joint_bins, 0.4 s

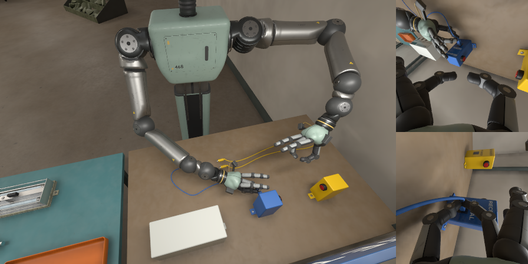R joints 29 7 -56 71 -22 0 21, 562 227 876, 35 90 -27, 5 27 96, 0, tips 0 -10 145, 23 91 138, 0 6 147, -23 90 138. L joints 49 91 -61 111 -40 18 20, 516 372 1026, 44 -54 -72, 22 84 -50, 18, tips 0 19 129, 23 -103 129, 0 -17 131, -23 -103 129. Torso joints 798. Base. Camera 832 -24 1643, -63 3 -78, 9 99 -4

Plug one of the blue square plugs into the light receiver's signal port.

127 128 128 129 128 127 128 0 128 128 128 128 125 129 128 128 128 128 126 129 128 128 128 128 128 128 128 35 128 128 128 128 128 128 128 128 128 128 128 128 128 128 128 128
